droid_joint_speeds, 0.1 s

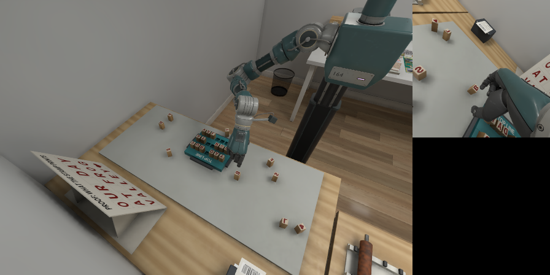R joints 12 50 -17 117 42 -71 20, 491 -234 924, -3 1 -100, 98 22 -3, 28, tips 15 17 124, 15 76 125, 7 44 74, -10 41 65, -22 39 59. Torso joints 766. Base. Camera 947 -89 1572, -56 -38 -74, -52 85 -4

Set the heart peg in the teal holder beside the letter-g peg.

[0.69, -0.65, -0.62, -0.39, -0.13, -0.16, -0.36, 0.71, 0.000, 0.000, 0.000, 0.000, 0.000, 0.000, 0.000, 0.000, 0.000, 0.000, 0.000, 0.000, 0.000, 0.000, 0.000, 0.000, 0.000, 0.000, 0.00]
